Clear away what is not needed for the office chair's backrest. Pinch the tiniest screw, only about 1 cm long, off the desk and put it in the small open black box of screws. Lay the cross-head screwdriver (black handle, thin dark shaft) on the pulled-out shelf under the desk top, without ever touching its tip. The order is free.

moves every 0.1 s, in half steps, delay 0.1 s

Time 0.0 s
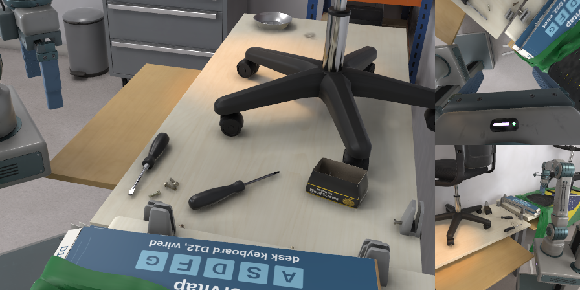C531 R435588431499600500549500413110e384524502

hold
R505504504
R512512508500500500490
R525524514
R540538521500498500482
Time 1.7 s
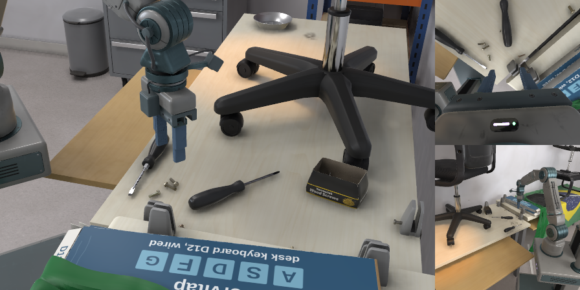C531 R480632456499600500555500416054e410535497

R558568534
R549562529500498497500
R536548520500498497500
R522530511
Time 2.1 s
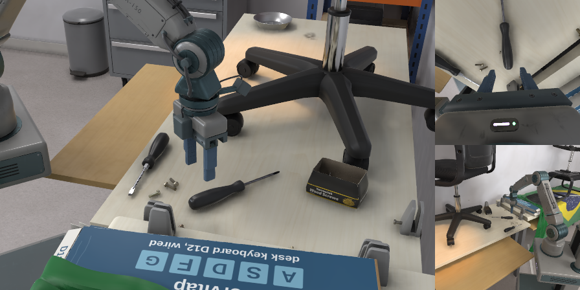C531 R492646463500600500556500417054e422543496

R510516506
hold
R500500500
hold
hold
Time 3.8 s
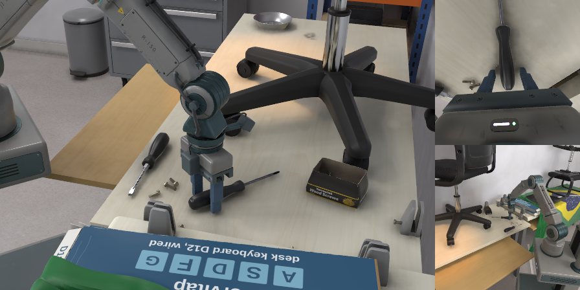C531 R494664464500600500557500418054e431552493

R500498500499500502460
R499500502500500500460
R499500502500500500469
hold
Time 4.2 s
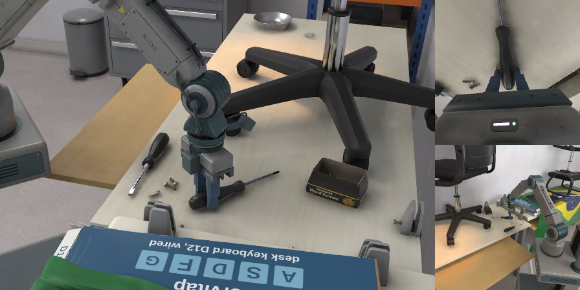C531 R494664464500600500557500418030e431552493

hold
hold
hold
R500490500
R499476502
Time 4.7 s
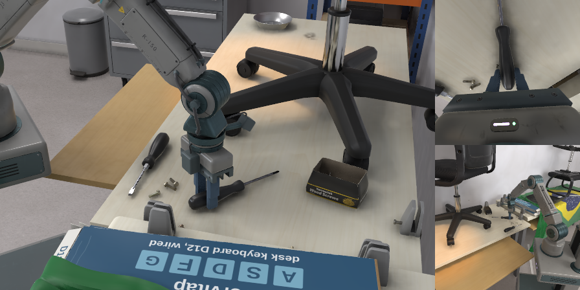C531 R494664464500600500557500418030e431552493

R496452505501498498500
R492432512500496500500
R480420523500488500500
R467418538500480500500
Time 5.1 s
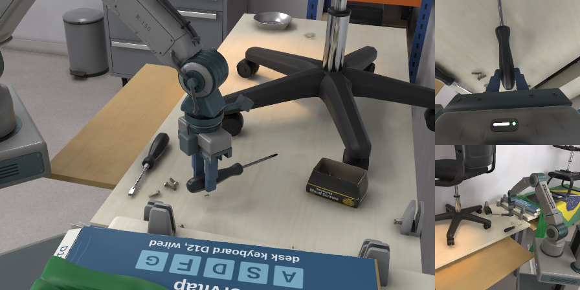C531 R493653465500600499559500419030e427547495

R450434552502472501500
R438456566502468501500
R432478573500466500500
R429492576500466500500
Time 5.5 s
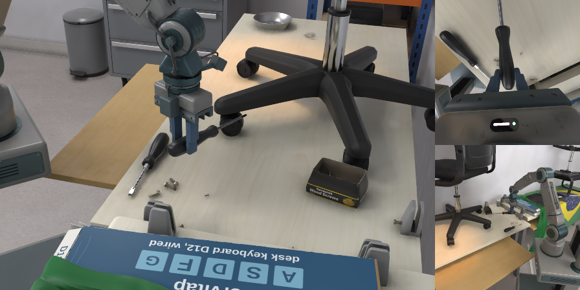C531 R481640478500600500575500434030e414535502

R429500576502466501500
R429500576502466501500
R434500580500466500500
R437500586500468500500
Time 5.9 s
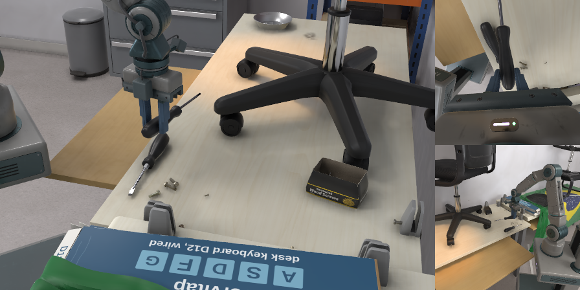C531 R466640495500600500590500456030e400528509

R443500588502472501500
R447500589502478501500
R455502593502488501500
R459502597
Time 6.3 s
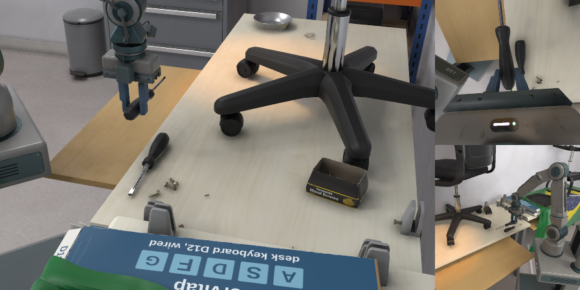C531 R454640514500600500596500473030e389523516

R465502599
R469502600
R477504601
R479508601
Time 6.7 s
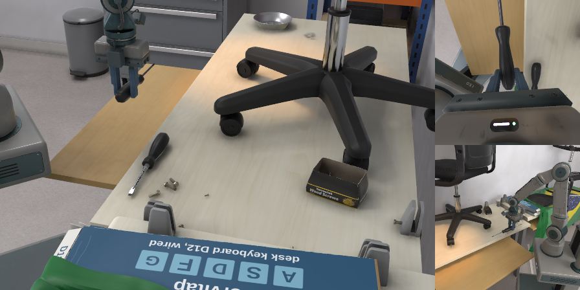C531 R446641536500600500597500474030e384522522

R481518599
R480530597
R484550586
R487566573
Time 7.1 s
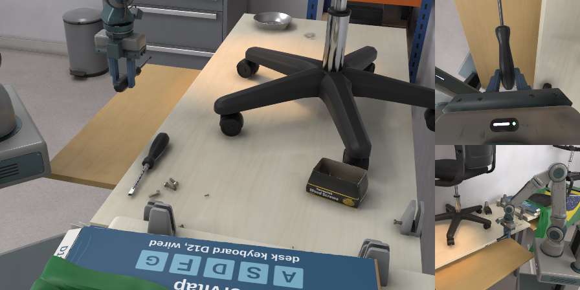C531 R442646557500600500597500474030e388523526

R492582556e586532532
R493592539
R495596522
R498594509500500500500
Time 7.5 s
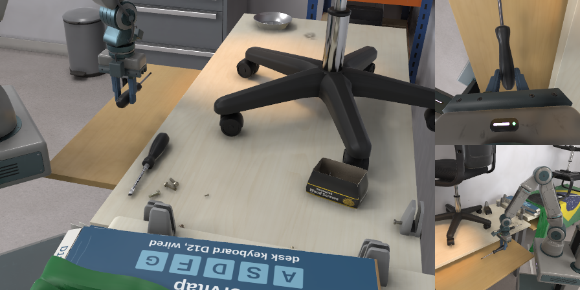C531 R440665568500600500597500474030e406530534

R500578503
R500558500
R498538499
R501526498
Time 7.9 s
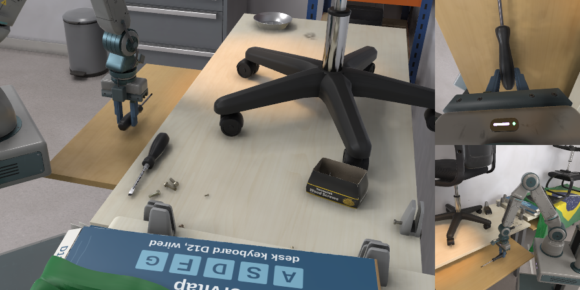C531 R440681569499600500597501474030e419540544

R501512498
R500502500
hold
hold
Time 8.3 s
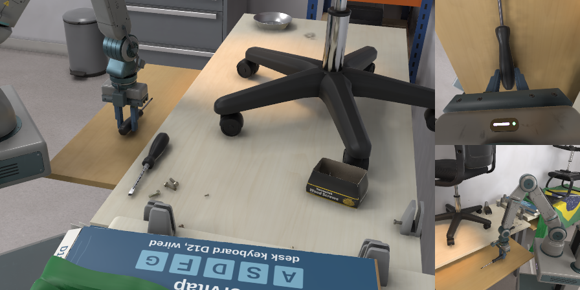C531 R440683569500600500597500474030e421542546

hold
R500504500
R500508500
R500512500
R500510500
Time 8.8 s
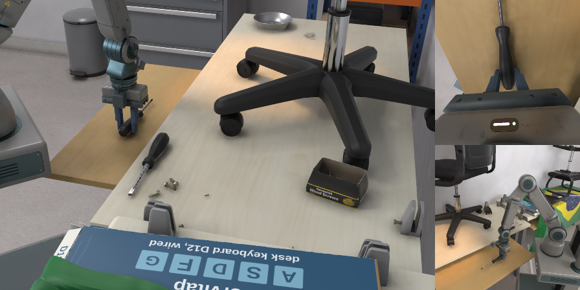C531 R440685569499600500597501474030e422542547

R500510500
R500512500
R500500500
hold
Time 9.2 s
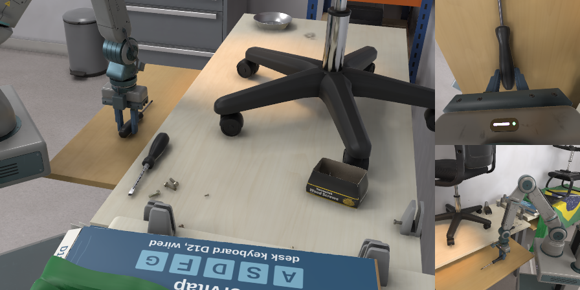C531 R440685569500600500597500474030e422543548

hold
hold
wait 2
R500500500500500500520
hold
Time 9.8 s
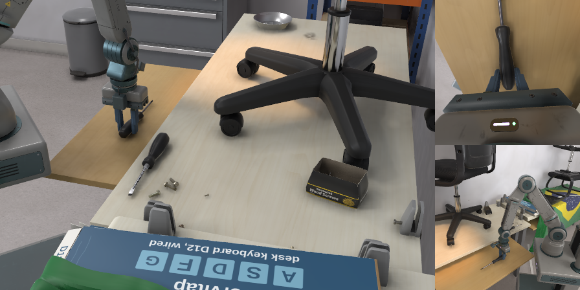C531 R440685569500600500597500474030e422543548

hold
hold
R500494500
R500484500
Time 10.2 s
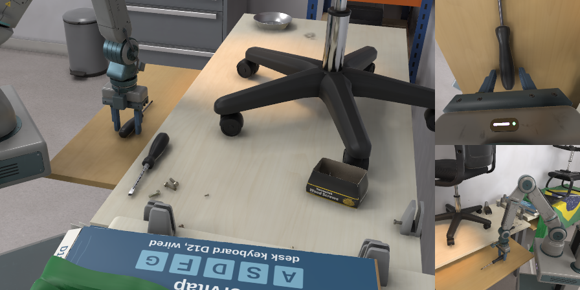C531 R440685569500600500597500474050e422543548

R500464500
R500442500
R501422496
R505408491500502500500
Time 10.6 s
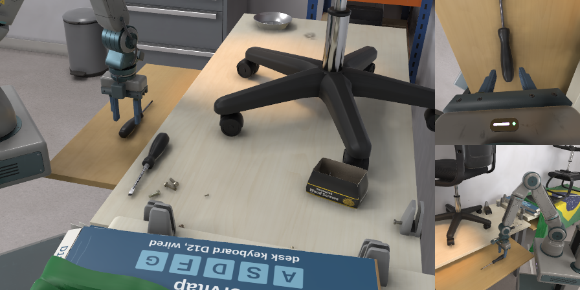C531 R440678569500600500597500474050e418538543

R511404481500508500500
R520406464500518500500
R531420448502526501500
R540440432502528501500
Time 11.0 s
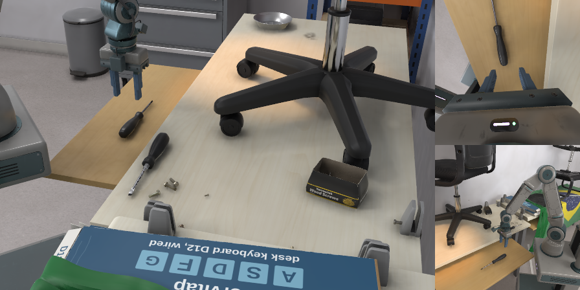C531 R444655563500600500594500465050e402528531

R546462421499528502494
R550478414499530502500
R551490410500530500495
R554496407498528499500
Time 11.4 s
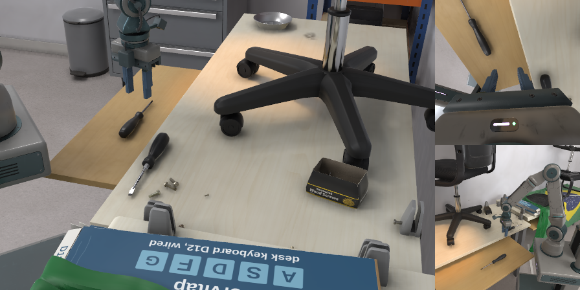C531 R454647545499600501583501445038e397525524

R553500408498528499494
R554502409500528500500
R553500408500530500495
R553500408498530499500
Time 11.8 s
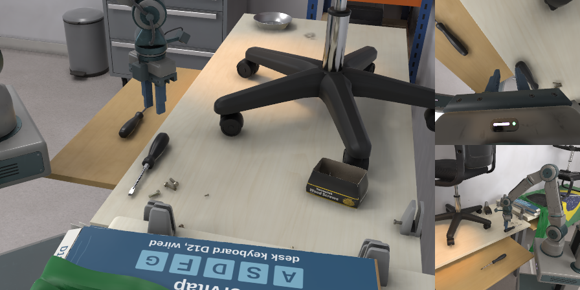C531 R465647525500600501570501428027e401527518

R553500411498528499495
R551500410500528500500
R553502408500530500500
R553500408498530499500
